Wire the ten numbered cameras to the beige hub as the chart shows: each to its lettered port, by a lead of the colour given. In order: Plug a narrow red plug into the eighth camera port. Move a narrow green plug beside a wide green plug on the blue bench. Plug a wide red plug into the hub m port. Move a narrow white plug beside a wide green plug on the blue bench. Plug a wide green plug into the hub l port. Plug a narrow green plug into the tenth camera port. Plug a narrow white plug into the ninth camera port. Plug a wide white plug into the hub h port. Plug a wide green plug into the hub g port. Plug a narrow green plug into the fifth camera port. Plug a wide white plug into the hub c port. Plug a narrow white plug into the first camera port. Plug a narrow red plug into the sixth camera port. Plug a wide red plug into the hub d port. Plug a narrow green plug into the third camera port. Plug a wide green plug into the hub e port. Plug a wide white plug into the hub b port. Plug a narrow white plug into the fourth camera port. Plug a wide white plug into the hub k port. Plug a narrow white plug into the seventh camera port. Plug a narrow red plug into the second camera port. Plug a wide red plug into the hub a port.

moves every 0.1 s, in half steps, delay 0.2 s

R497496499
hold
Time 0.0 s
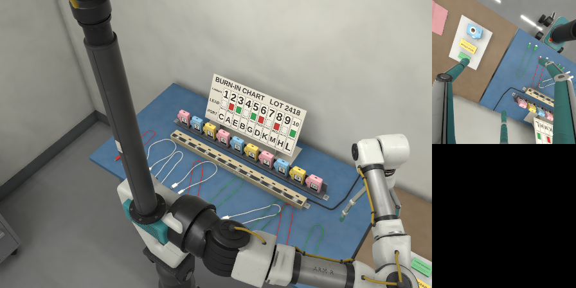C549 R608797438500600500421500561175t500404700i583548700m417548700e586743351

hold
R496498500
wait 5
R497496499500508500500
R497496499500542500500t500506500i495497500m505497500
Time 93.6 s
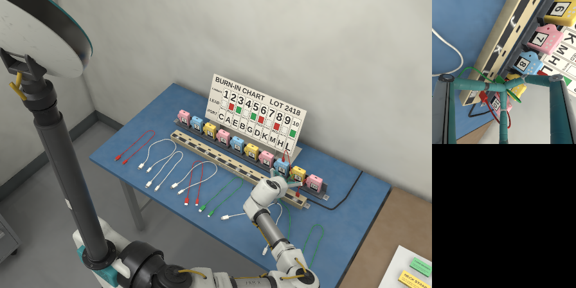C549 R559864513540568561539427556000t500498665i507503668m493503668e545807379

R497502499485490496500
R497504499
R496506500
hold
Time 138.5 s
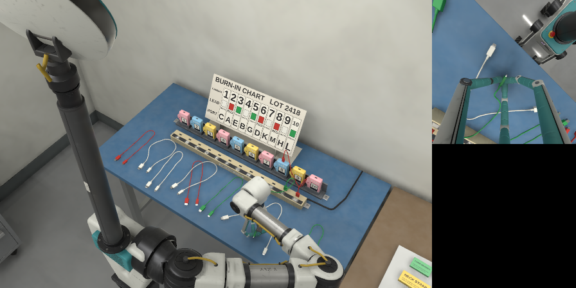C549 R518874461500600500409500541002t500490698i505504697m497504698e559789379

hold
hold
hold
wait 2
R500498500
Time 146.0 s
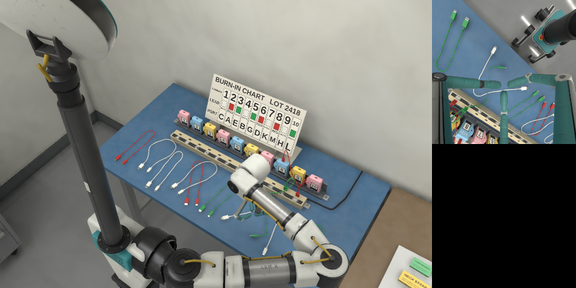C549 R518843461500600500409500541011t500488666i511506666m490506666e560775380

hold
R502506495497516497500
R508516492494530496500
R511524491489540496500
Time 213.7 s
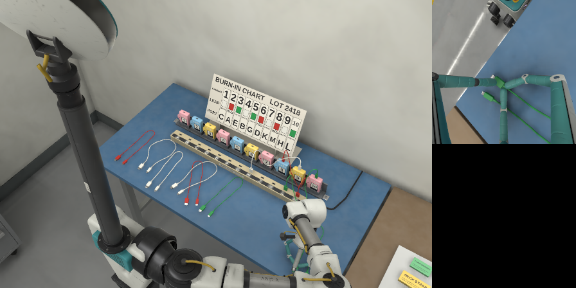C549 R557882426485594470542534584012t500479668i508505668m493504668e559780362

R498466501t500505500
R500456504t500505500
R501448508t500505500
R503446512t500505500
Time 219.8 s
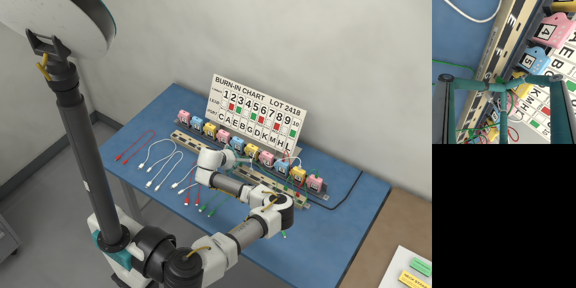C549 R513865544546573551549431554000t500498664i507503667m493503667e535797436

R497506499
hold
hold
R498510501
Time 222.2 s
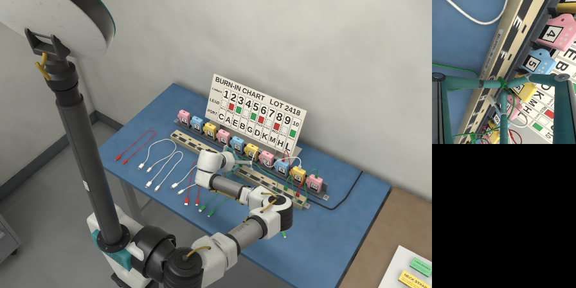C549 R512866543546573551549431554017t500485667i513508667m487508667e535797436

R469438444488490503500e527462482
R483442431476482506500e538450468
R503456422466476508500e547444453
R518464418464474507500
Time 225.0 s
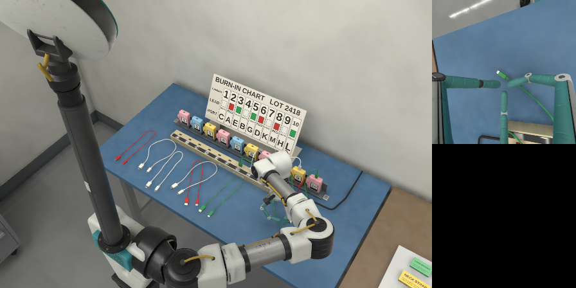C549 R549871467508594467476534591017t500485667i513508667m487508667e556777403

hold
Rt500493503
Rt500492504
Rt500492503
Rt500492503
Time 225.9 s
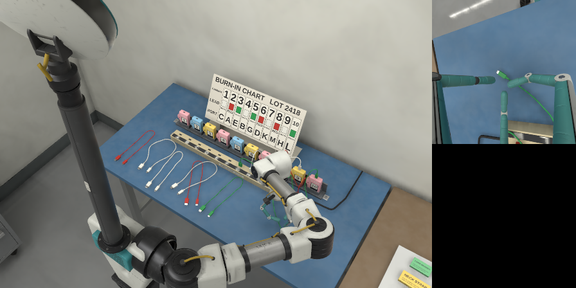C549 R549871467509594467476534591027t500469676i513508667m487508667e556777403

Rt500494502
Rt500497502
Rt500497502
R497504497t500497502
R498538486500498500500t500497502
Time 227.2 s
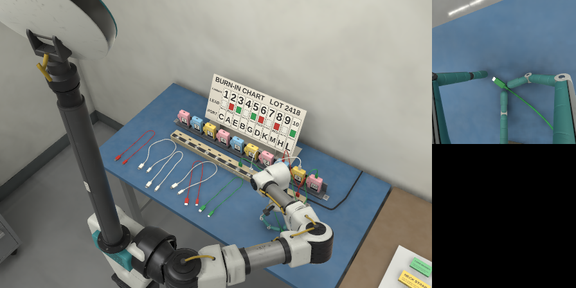C549 R549883463509594468474534591039t500450685i512507666m487507667e556782402

Rt500515492i498499501m502499501
R497500499t500519486i496498501m504498501
Rt500516486
R497500499t500507491i496498501m504498501
R496500502t500505496i496498501m504498501
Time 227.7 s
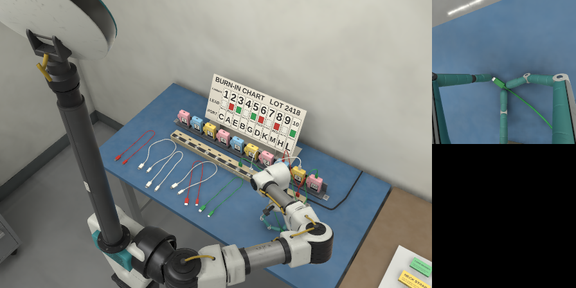C549 R549883463509594468474533591022t500468672i509505667m491505667e556782402

Rt500504498i496498501m504498501
R496500502t500504499i500501500m500501500
Rt500505500
R496500502t500505500
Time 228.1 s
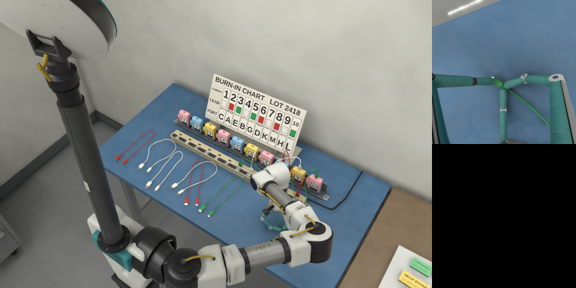C549 R549883464509594468474534591014t500474667i507502667m493502667e556782402

R496496502t500505500
R496490502t500505500
R496478502t500505500
R497466503t500505500
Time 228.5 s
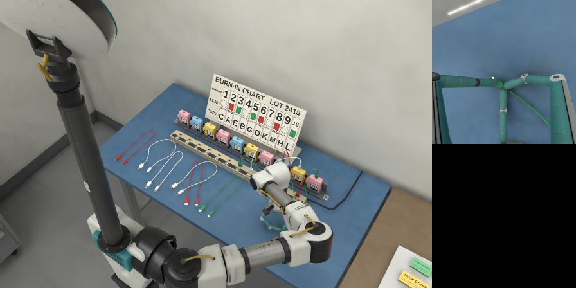C549 R549883464509594468474534590012t500480668i508504667m492504667e556782402

R496454506t500505500
R495448509t500505500
R495446513t500505500
R493450514t500505500
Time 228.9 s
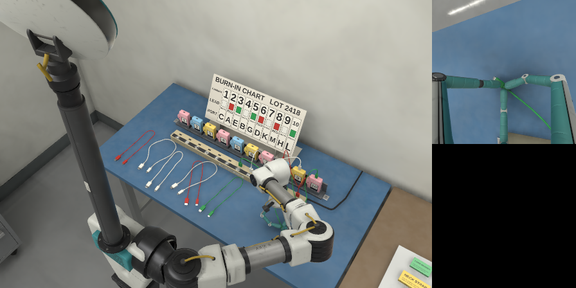C549 R548876465509594468474534591007t500487668i508504667m492504667e557779402

R493466510t500505500
R496482506t500505500
Rt500505500
Rt500501499i498499499m502499499
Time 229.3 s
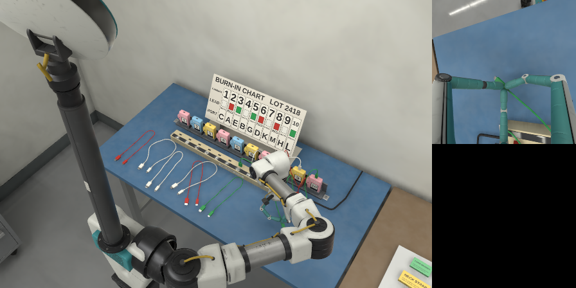C549 R548870467509594468474534591003t500495668i508504667m492504667e556777403

Rt500502497i494497497m506497497
Rt500505495i491495494m509495494
Ri490495494m510495494
Rt500506497
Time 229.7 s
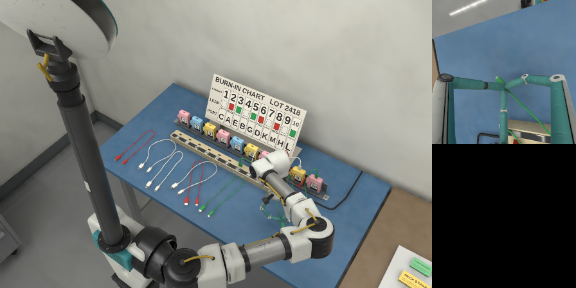C549 R548870467509594468474534590001t500496666i507504667m493503667e556777403

hold
hold
R492466521512508497500i490495494m510495494
R486436543524518494500e504472489
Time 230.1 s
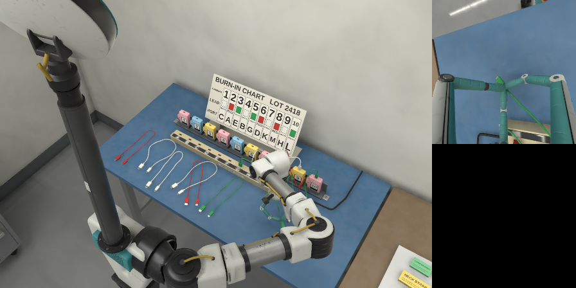C549 R548870467509594468474534590000t500498664i507504667m493503667e556777403

R475420568532522493500e502466495
R466430576534524494500e499474503
R457444587534524494500e495484518
R453450593536524493500
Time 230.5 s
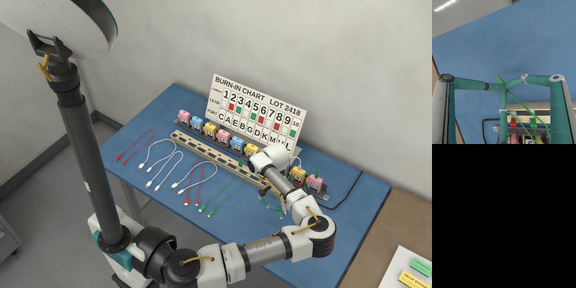C549 R544858480510598485488516598000t500498664i507503667m493503667e557772402

R450456596536524493500
R449460597536524493500
R448466595534524494500
R446470596534524494500e484502542
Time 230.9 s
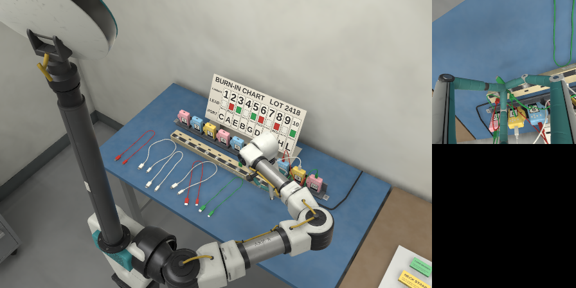C549 R537851496513599502502498600000t500498664i507504667m493503667e555770408

R447472598536524493500e481504546
R448474599536524493500e478508549
R448478599536522493500e475514552
R448480601536522493500e469518559
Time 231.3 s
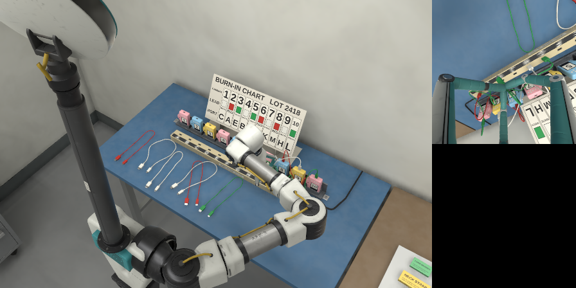C549 R527845518520595523518474595000t500498664i507504667m493503667e551771417

R450482601536524493500e467520558
R450484601536524493500e463524560
R453488602536524493500e456528565
R454492603535522491500e449532568
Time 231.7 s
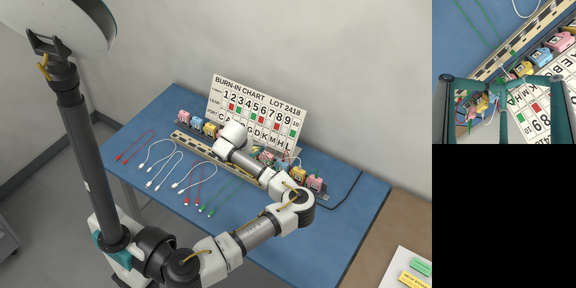C549 R520842535527589537528456585000t500498664i507504667m493503667e545773428

R456496604535522491500e443534569
R458502604535522491500e438538567
R467514604530518493500e433538567
R476526600522512495500
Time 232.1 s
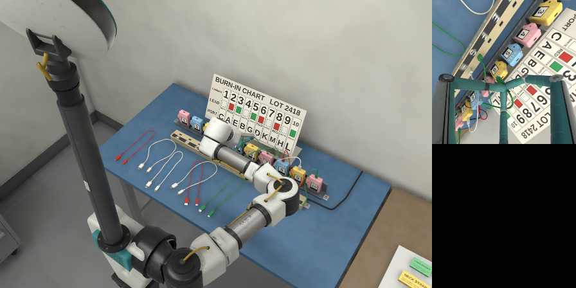C549 R513841555538578550537438569000t500498664i507504667m493503667e534779441

R491536578
R500536550
R505526522
hold
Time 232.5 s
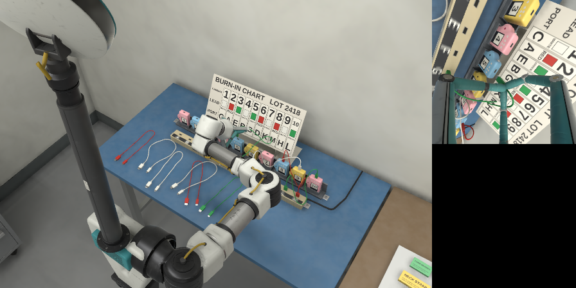C549 R511847570542573554540432561000t500498664i507504667m493503667e524785450

hold
hold
hold
R500506500499498498500
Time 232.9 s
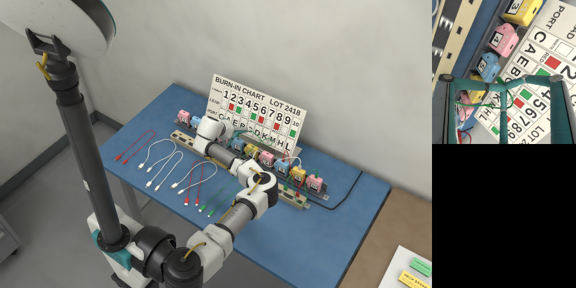C549 R511848571542572555539431561000t500498664i507504667m493503667e523786450

R500512500497496497500
R500514500497496497500
R498510501
hold
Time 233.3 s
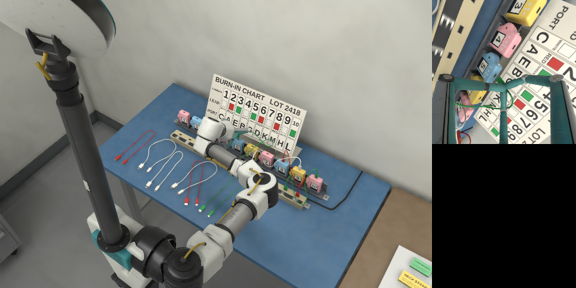C549 R512850571542573554537432563000t500498664i507504667m493503667e523787450

hold
hold
R497498499
R497496497
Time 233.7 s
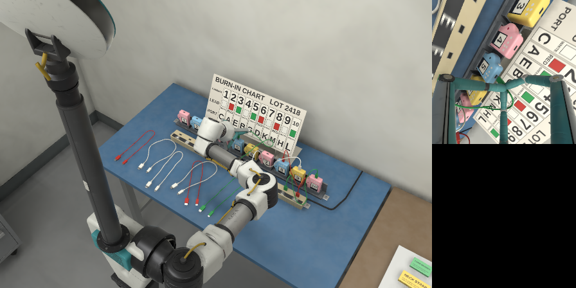C549 R512851571542573554537432563000t500498664i507504667m493504667e523787451

R497496497
R494496496
hold
R496498500
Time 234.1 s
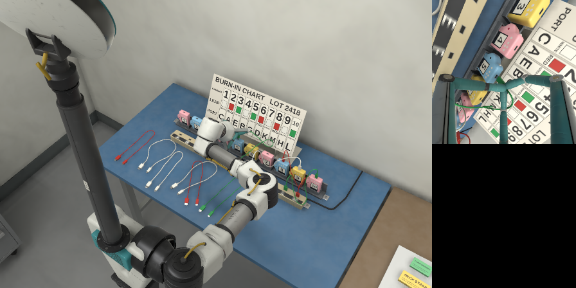C549 R512851571542573554537432563000t500498664i507504667m493503667e523787450

R497502499
R497506499
R497508499
hold
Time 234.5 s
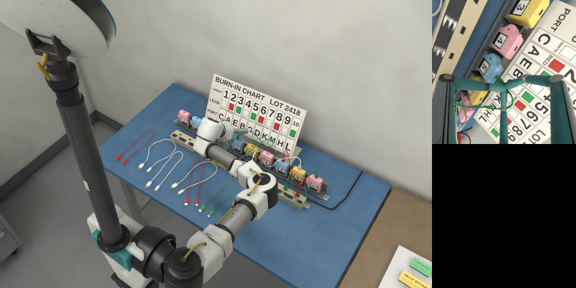C549 R511851570542573554537432563000t500498664i507504667m493504667e523787450

hold
hold
R497500499
R499494498
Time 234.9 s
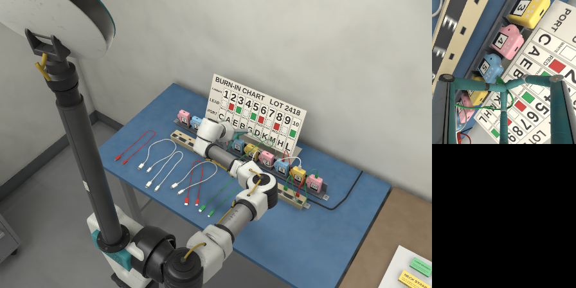C549 R511851570542573554537432563000t500499664i507504667m493504667e523787450

hold
R500494500501500502500
hold
R497498499
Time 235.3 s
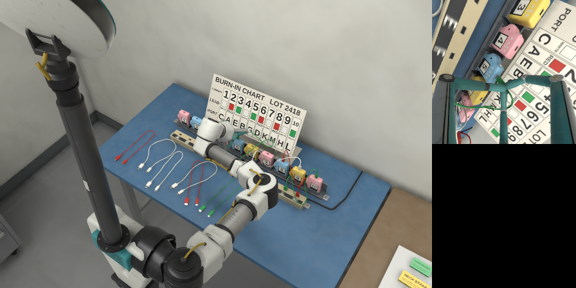C549 R512850570541573554538432563000t500498664i507504667m493503667e523787450

R497504499e501498497
R497508499
R497508499
R497508499
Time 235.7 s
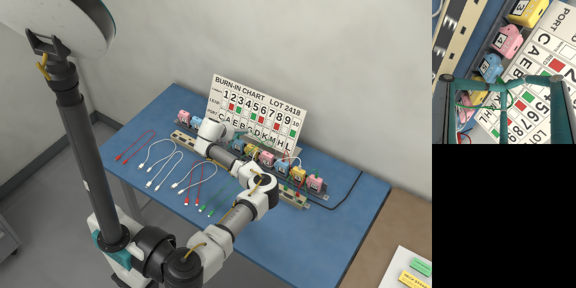C549 R512851570541573555538432563000t500498664i507504667m493504667e524787450

hold
hold
R497512499
R497518499
R497524499
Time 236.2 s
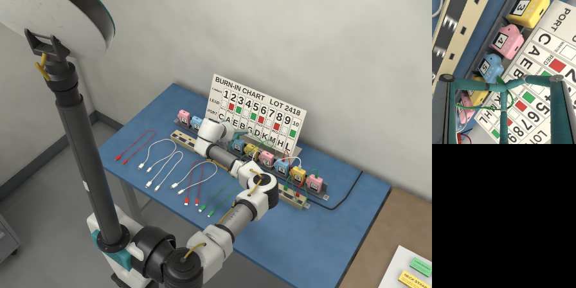C549 R512851570541573555538432563000t500499664i507504667m493504667e524787450

R497526499
R498528496
R498532496
hold
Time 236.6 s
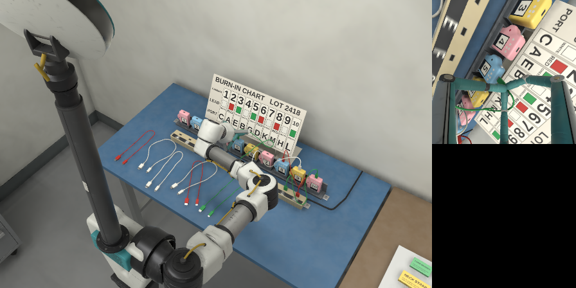C549 R511852570541573555538431562000t500500663i507506667m493505667e523788450

hold
hold
R500510500
R498500501t500498502i494494497m507494497
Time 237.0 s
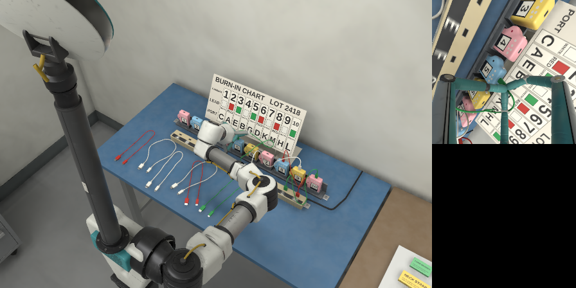C549 R511853570541573555538431562000t500500663i507506666m493506666e523789450

R498496501t500491503i500498499m500498499
Rt500487505i505501501m495502501
R497498497t500487504i506503501m494503501
R496494495t500493502m495503501
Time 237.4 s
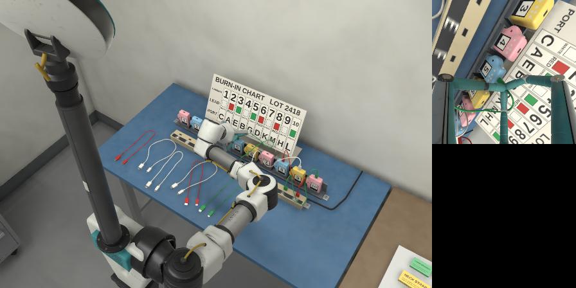C549 R511853570541573554538432563009t500489667i510506667m490505667e523789450

R491484489t500498500m498501500
R486474482e512484493
R474458470e516474491
R465446456498500501500i499500500e520468487
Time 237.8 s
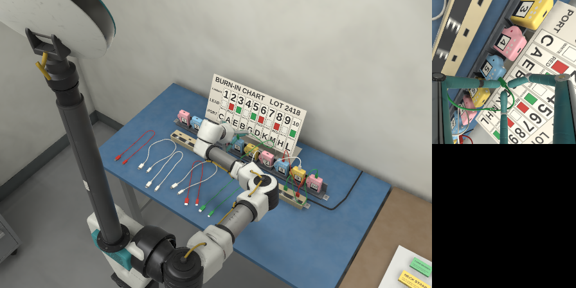C549 R510851569541573555538432563017t500485668i513508667m487507667e524788449

R454450439489500509500e520470487
R444468428479502516500e514474492
R439482422470504522500e507478497
R439490420467504525500e505482498
